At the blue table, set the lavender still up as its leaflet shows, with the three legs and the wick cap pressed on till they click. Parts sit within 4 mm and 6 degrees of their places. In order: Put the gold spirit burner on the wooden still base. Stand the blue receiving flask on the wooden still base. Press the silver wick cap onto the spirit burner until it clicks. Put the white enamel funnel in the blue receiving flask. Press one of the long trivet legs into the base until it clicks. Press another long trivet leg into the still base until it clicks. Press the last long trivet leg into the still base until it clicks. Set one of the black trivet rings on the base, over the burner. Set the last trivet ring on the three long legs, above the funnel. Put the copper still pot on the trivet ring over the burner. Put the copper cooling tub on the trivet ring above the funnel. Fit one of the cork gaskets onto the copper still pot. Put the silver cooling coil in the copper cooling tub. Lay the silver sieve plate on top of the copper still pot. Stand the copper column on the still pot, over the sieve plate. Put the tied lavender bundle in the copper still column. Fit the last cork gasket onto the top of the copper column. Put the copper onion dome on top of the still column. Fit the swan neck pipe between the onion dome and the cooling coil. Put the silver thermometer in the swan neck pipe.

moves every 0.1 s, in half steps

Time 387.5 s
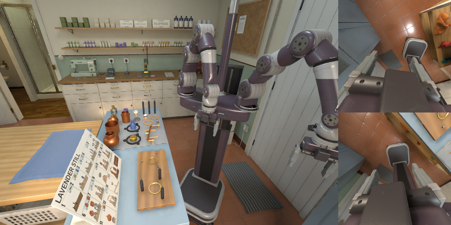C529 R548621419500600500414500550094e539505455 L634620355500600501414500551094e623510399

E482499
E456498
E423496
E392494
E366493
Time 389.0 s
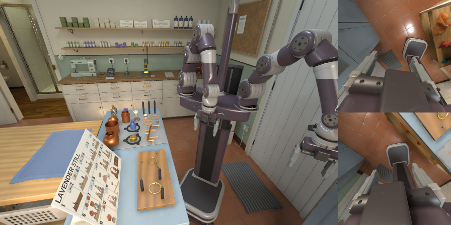C529 R548621419500600500414500550094e539505454 L634620355500600501414500551094e623510399

hold
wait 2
R497500503
R484504499
R466510495
R436520490500502500500
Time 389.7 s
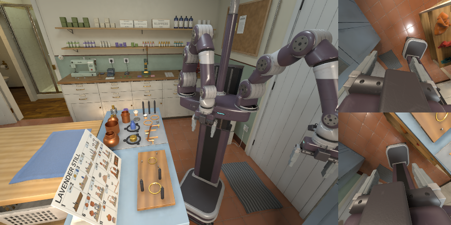C529 R543623418500600501414500550094e537506453 L634620355500600500414500551094e623510399

R409528488
R394534492
R390534497499502502494
R390534503
R389532511497502501495
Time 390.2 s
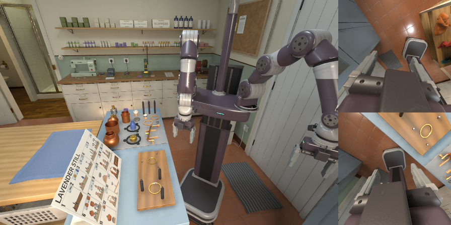C529 R516632416501600501415500552084e522511446 L634620355500600501414500551094e623510399

R390532518497502501500
R392532525499502502497
R392532531
R394532538499502504496
R396532545
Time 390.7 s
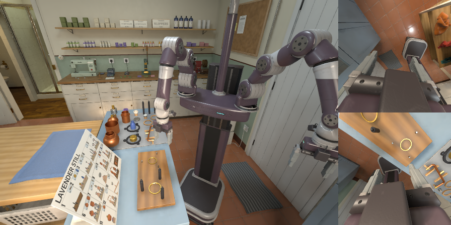C529 R489640423501600500415501553077e503518446 L634621355500600501414500551094e623510399

R398530550501502503500
R401530555501502503500
R404530560
R408532565499502504500
R411530570499502504497
